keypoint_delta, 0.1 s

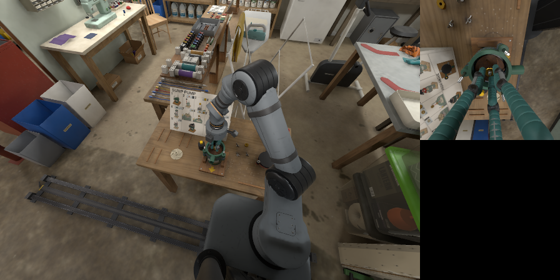R 30 737 428, 0 100 -1, 46 -1 -89, 22. Base. Head 15 57. Camera 914, 0 84 54, 100 0 0

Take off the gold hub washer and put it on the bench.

R500491500503500495497500505 B500500500
